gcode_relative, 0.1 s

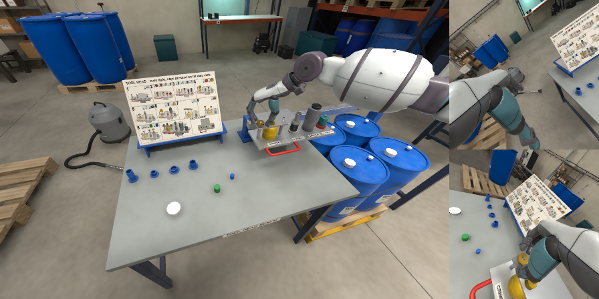R 745 -307 256, 0 1 -100, 69 72 0, 38, tips 21 29 153, 34 87 154, 9 87 154. L 635 544 434, 1 0 -100, -100 -1 -1, 119, tips 21 14 152, 30 -130 154, 6 -130 154. Base. Head -14 44. Camera 218 -20 649, 70 -18 -69, -24 -97 0

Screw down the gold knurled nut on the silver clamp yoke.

T1 G91 G1 X0.0 Y0.0 Z0.0 A0.0 B0.0 C0.0 S28.5
T1 M100 (thumb) 0.0 1.3 0.0
T1 M100 (index) 0.0 -1.2 0.0
T1 M100 (middle) 0.0 -1.5 0.0
